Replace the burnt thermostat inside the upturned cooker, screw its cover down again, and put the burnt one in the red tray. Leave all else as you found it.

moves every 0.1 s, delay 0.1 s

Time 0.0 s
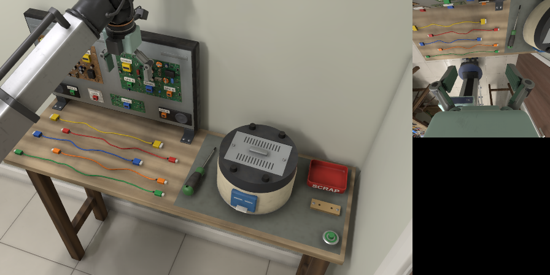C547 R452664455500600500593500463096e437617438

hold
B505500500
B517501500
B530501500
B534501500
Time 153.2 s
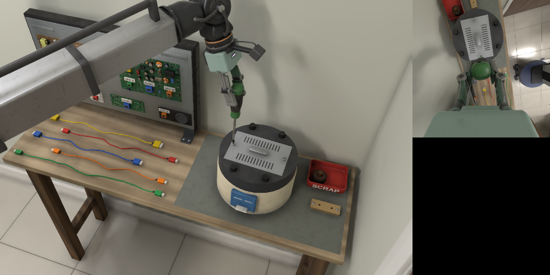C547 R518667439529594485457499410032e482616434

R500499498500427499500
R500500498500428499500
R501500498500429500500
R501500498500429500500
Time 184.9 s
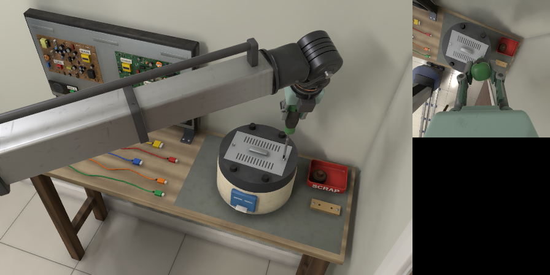C547 R551668424504594533600499492032e528616397

R499506501499573501500
R499506501500573501500
R499506502500573501500
R499506502500573501500
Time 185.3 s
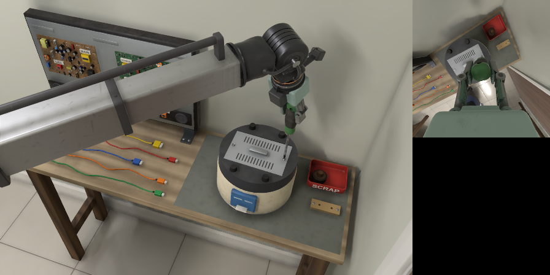C547 R550668424527594520560500420032e514617402

R500506502499573501500
R501506502500573501500
R501505502500573501500
R502504502500574500500
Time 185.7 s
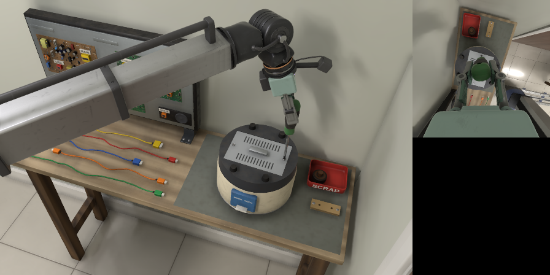C547 R550668425532595494482500402032e509617416

R502504502500575500500
R502504501499576500500
R502504501499576500500
R503504500499577500500
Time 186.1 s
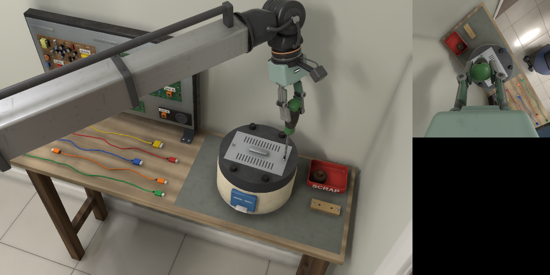C547 R551668426516595472414500449032e518617429

R503504499499577501500
R503504499499577501500
R502504500499567501500
R501503500499545501500
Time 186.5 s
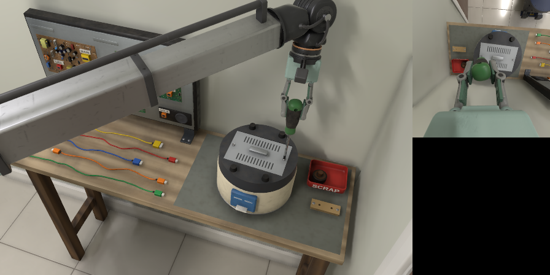C547 R552668426489595470406500534032e534616432

hold
hold
hold
hold
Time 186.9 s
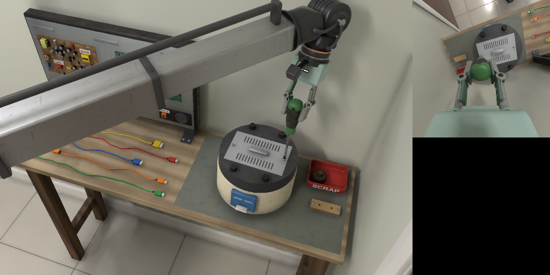C547 R552669426481595474419500559032e541617430

R499499500500496500500
R499494500500488500500
R498493500500468500500
R498494500500448500500
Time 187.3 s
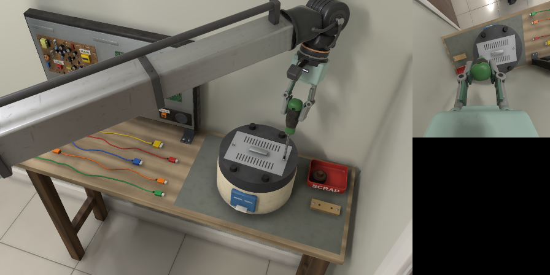C547 R552668426482595472415499552032e540616430

R497497500500434500500
R497499499500428500500
R498499499500427500500
R498499499500426500500
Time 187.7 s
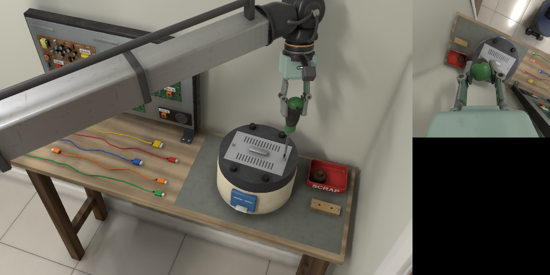C547 R551667426505595468402499481032e528615432

R498500499500426499500
R498500498500426499500
R498500498500426499500
R499500498499426500500
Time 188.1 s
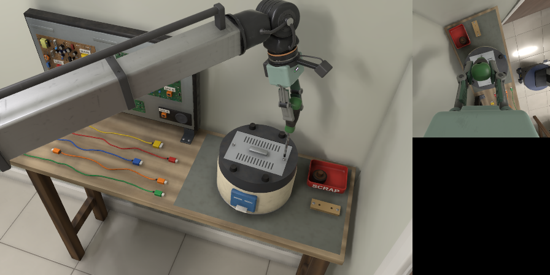C547 R550667425528595484450500414032e514615425

R500500498499427500500
R501500497500428500500
R501500498500429499500
R501500498500429499500
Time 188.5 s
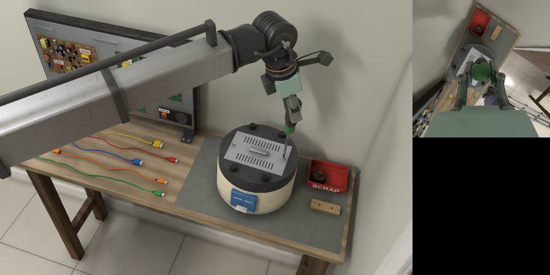C547 R550667425530595509531500405032e510615411

R501500498500429499500
R502500498500427500500
R503499499500426500500
R503499500500426500500
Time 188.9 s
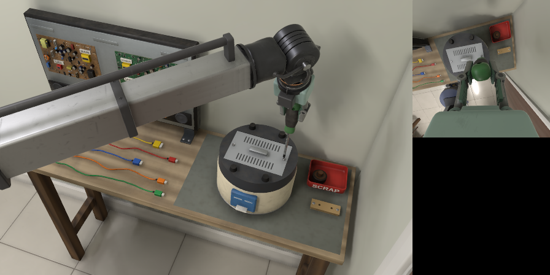C547 R551667424514595529591499458032e518615400

R502500500500426500500
R502500500500426500500
R502500501501426500500
R502500501501427500500
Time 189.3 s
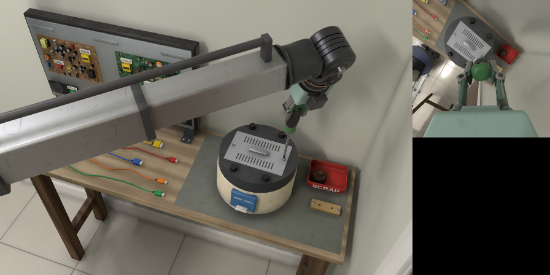C547 R551667424487595529591499541032e533615399

R502501501500445500500
R502502501500468500500
R501504500
R500506499500498500500
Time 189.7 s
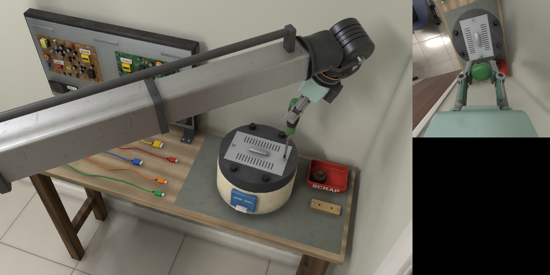C547 R552668425473595518553499585032e544615406

R499506499500519500500
R498504499500543500500
R497503499500563500500
R497503499500573501500
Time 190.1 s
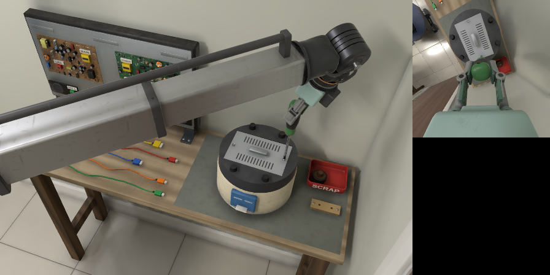C547 R552669424479595524573499568032e542617403

R497503500500576501500
R497503500500576501500
R498503501500575501500
R498503501500574501500
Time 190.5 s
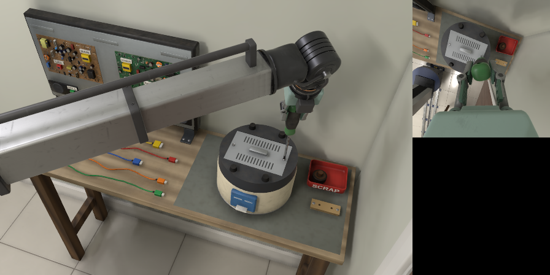C547 R551669424505595532599498490032e527617397

R498503502501573501500
R498503501501573501500
R499503502501573501500
R500503502501573501500
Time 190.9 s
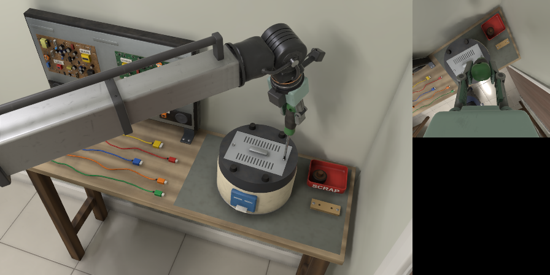C547 R550669424527594518559499419032e513617403

R500503503501573501500
R501502503501574500500
R501502502500575500500
R501502502500576500500
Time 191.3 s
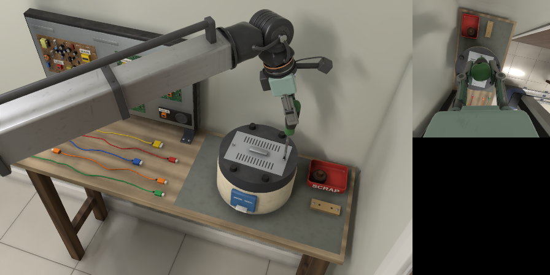C547 R550669425532595493479499402032e510617416

R502502502500576500500
R502502501500577500500
R502502501500576500500
R502502500500576500500
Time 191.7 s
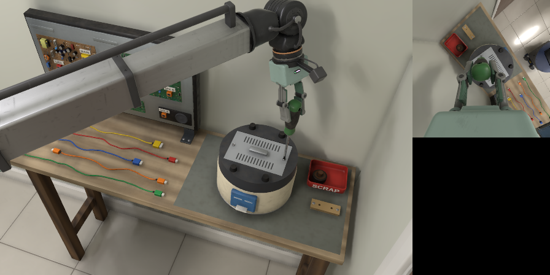C547 R551669426515595471411500454032e519617429

R502502500500576500500
R502502500500576500500
R502502501499563501500
R502502501499540501500
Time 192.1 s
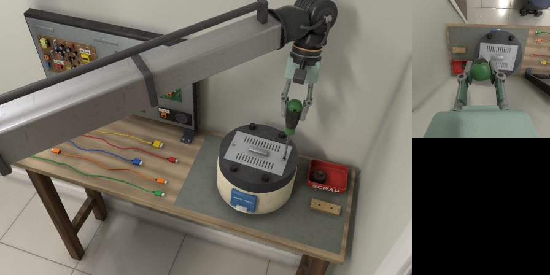C547 R552669426488595471407500537032e534617432

hold
hold
R499502500500502500500
hold
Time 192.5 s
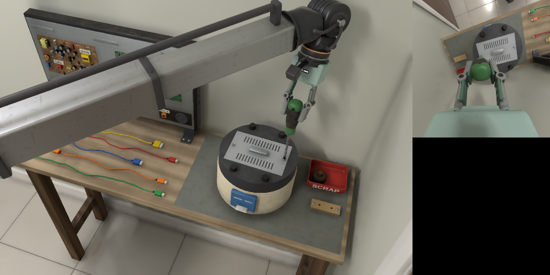C547 R552669426481595474419500559032e541617430

hold
R500498500500495500500
R499494500500487500500
R498492500500468500500
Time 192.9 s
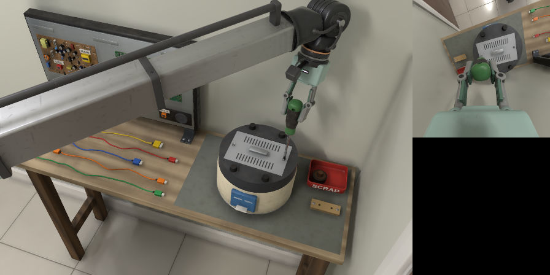C547 R552669426481595474418500557032e540617430

R497493500500448500500
R497497500500434500500
R498499499500428500500
R498500499500427500500
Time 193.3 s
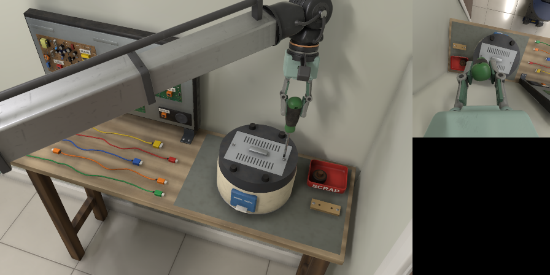C547 R551667426499595468400499502032e532615432

R498499499499426500500
R498500499499426499500
R498500498500426499500
R499500498500426500500
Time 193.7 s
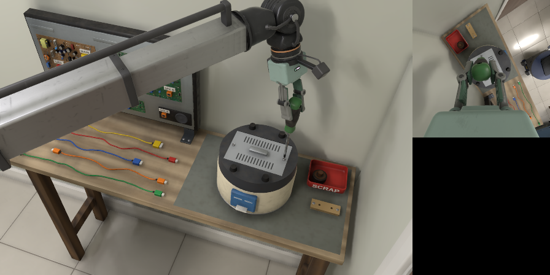C547 R551667426524595478432499426032e517615428

R499499498500426500500
R500499498500427500500
R500500497500428499500
R501500498500429499500
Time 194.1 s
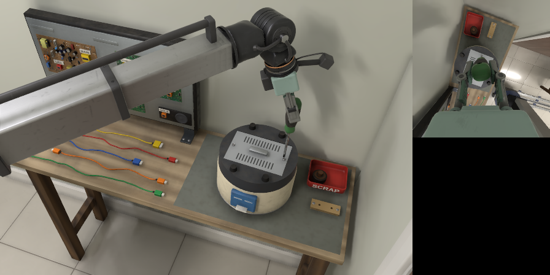C547 R550667425532595503511500401032e510615414

R501500498500429499500
R502500499500429500500
R502500498500427500500
R502500499500426500500
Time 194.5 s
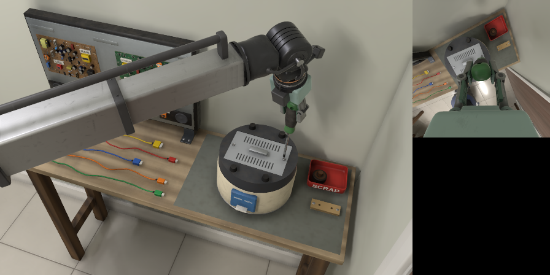C547 R551667424519595526580500440032e515615402

R502500499500426499500
R502500500500426499500
R502500500500426500500
R502499501500426500500
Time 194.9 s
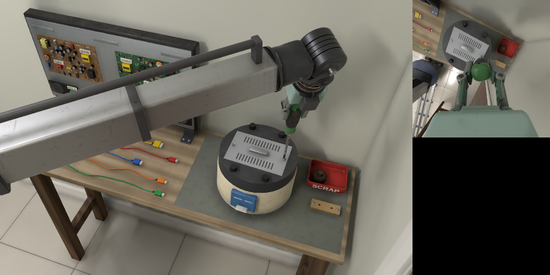C547 R551667424494595531598499521032e529615398

R503499501500427500500
R502500501501445500500
R501502501501468501500
R500505500
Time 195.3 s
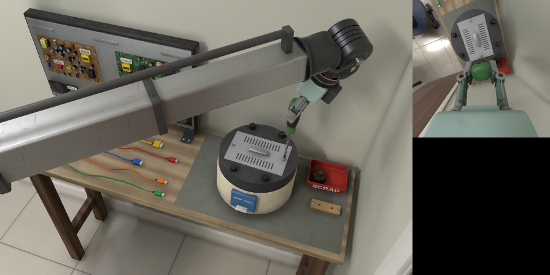C547 R552667424474595519557499582032e543615405

R500507499500498500500
R500506499500519500500
R499505499499544500500
R498505499499564500500
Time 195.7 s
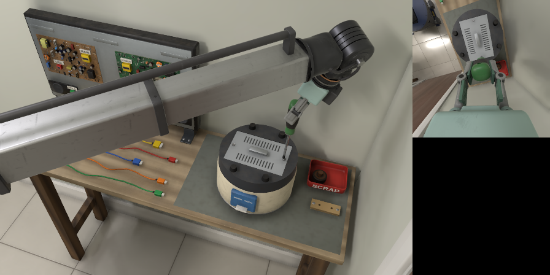C547 R552668424474594520560499580032e544616405

R498505500499573500500
R498505500499575500500
R498505500500576500500
R498505500500576501500
